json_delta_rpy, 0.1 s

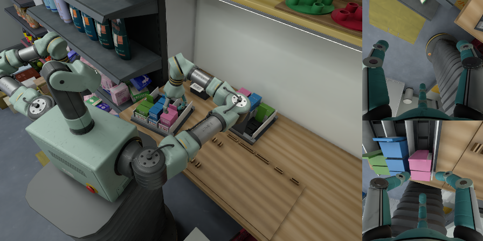R 436 -39 165, -7 14 -99, -52 -85 -8, 61, tips 0 -39 147, 33 20 147, -33 19 146. L 272 401 205, 0 0 -100, 68 -74 0, 142, tips 0 82 147, 71 -41 147, -71 -41 147. Base. Camera -200 -450 929, 57 32 -75, 50 -87 1

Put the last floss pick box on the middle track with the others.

{"right": {"position": {"x": -0.6, "y": -3.7, "z": 0.9}}}
